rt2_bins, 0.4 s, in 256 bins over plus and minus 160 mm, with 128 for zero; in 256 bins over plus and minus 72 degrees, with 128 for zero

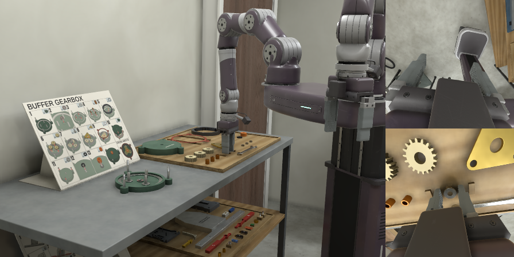R 107 -465 26, 0 1 -100, -81 -58 -1, 35. L 247 340 274, 0 0 -100, 0 -100 0, 94. Base. Camera 980 1118 483, -40 -89 -20, -91 41 1

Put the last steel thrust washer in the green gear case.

0 128 128 128 127 128 128 255 128 128 128 128 128 128 0 128 128 128
